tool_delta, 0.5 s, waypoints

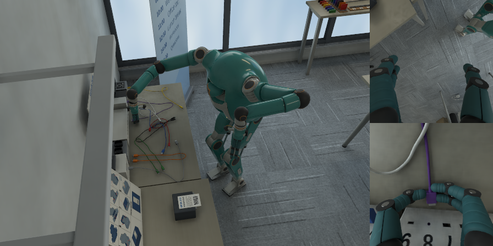R -420 1563 1695, -5 100 1, 26 2 -96, 12, tips 0 -17 129, 12 7 130, -12 15 130. L 220 1317 1192, 0 100 -1, 42 1 91, 126, tips 0 75 145, 12 -74 147, -12 -74 147. Base. Camera 2312, -3 69 73, 100 5 0

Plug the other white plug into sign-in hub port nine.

R501513471500500500488t500507497i500495498m500494497 L500500500 B500500500
